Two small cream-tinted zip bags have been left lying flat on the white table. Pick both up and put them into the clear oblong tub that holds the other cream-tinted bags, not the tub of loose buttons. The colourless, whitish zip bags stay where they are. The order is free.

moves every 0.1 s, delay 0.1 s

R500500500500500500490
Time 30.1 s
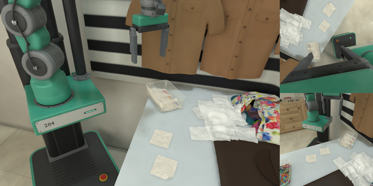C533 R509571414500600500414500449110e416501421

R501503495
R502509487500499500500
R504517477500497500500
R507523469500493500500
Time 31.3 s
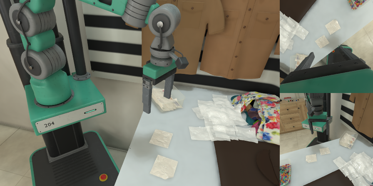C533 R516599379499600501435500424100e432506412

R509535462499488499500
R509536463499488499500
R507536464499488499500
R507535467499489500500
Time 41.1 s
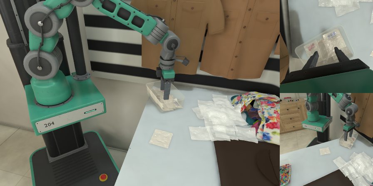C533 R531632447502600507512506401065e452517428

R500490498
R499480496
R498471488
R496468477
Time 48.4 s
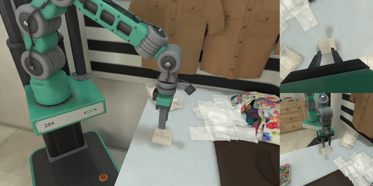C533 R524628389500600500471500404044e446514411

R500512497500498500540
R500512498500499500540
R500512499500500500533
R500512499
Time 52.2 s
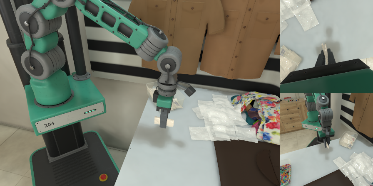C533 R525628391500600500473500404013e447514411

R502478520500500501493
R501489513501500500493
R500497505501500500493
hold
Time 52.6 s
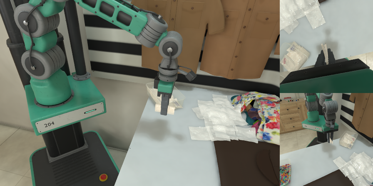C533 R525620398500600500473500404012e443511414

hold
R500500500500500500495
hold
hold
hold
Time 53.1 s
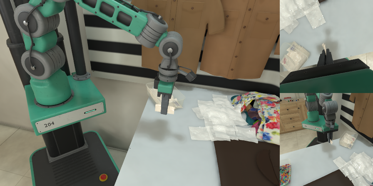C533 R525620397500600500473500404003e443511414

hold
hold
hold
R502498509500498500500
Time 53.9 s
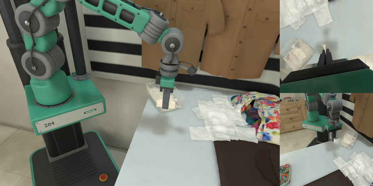C533 R527619407500600500481500402002e444511416

R511494549500487500500
R511498549501487500500
R511504548501487500500
R510518542501488500500
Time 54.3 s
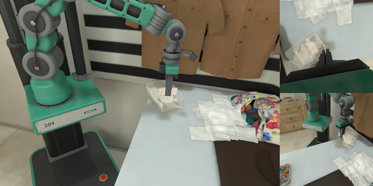C533 R532617427500600499500499400002e446512422

R508530534501490500500
R505535521501494499500
R503533510
R501525503
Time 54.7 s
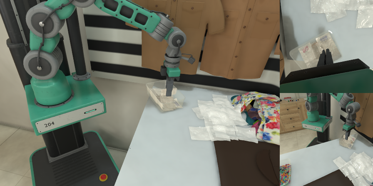C533 R535629439500600500512500401002e453517427

R500517500500500500500
R500508499
hold
hold
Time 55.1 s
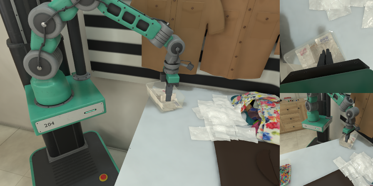C533 R535635439500600500512500401002e456520428

hold
hold
hold
hold
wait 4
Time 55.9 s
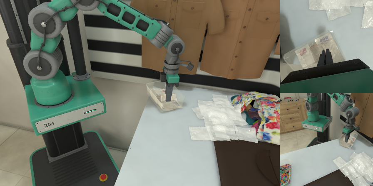C533 R535635439500600500512500401002e456520428

R500499500500500500540
R500498500500500500540
R500497500500500500540
R500497500500500500540
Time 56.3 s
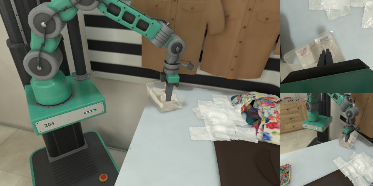C533 R535635439500600500512500401002e456519428

R500497500500500500540
R500498500500500500540
R500497500500500500540
R500497500500500500536
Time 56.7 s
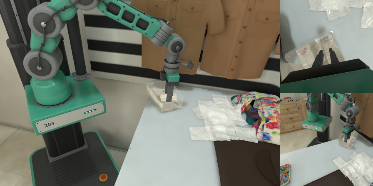C533 R535634439500600500512500401029e455519428

R500496500
R499494500
R499487500
R499478500
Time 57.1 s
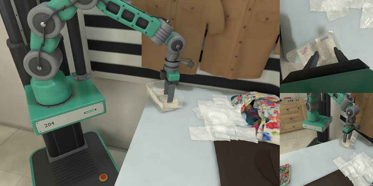C533 R535632439500600500512500401065e455518428

R498468498
R495461495
R489457490
R483457485
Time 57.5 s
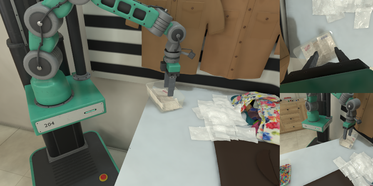C533 R534620439500600500512500401065e449514427

R479462481
R477470480
R479479482
R484485487
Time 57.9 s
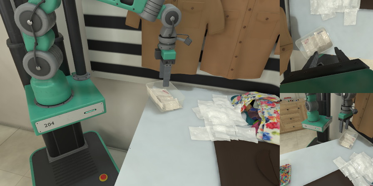C533 R527606432501600500512500401065e437507423

R492493493
hold
hold
R500500500
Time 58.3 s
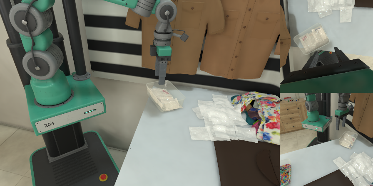C533 R522600428500600500512500401065e433505422

hold
hold
hold
hold
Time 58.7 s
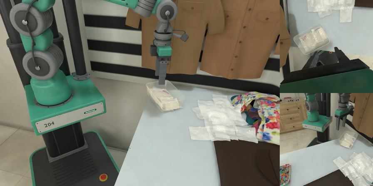C533 R522600428500600500512500401065e433506422

hold
hold
hold
hold
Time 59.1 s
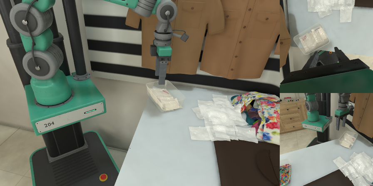C533 R522600428500600500512500401065e433506422

done
